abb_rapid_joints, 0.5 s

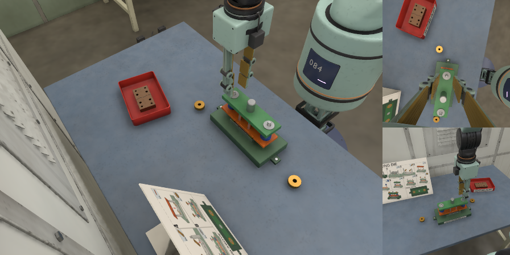R joints 6 26 141 0 12 -96, 500 -49 175, 0 0 -100, -100 -1 0, 46. Torso joints 220. Base. Camera 929 376 790, -31 -50 -81, -81 59 -6
MoveAbsJ [5.9,25.9,141.5,-0.1,12.5,-96.4], vmax, fine, tool0;
g_MoveTo 45.5;
Set_torso [219.8];
Set_base [0.0,0.0,0.0];

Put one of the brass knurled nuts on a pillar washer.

MoveAbsJ [-6.6,24.4,140.3,-0.6,15.1,-98.5], vmax, fine, tool0;
g_MoveTo 51.5;
Set_base [0.0,0.1,0.0];
